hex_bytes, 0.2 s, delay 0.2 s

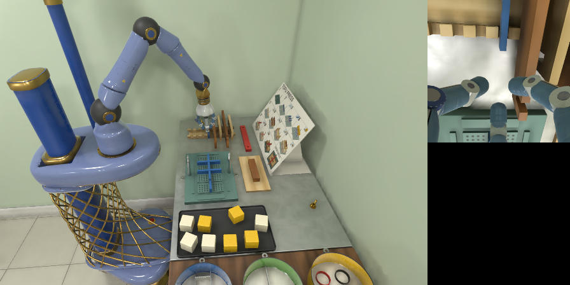R -51 718 1076, 6 100 2, 92 -5 -39, 24, tips 0 -20 147, 17 10 147, -17 10 147. Base. Camera 817, -1 60 80, 100 2 0

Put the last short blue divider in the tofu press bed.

A1A7AA8617C78045E5D48800800800800800800800800800800800800
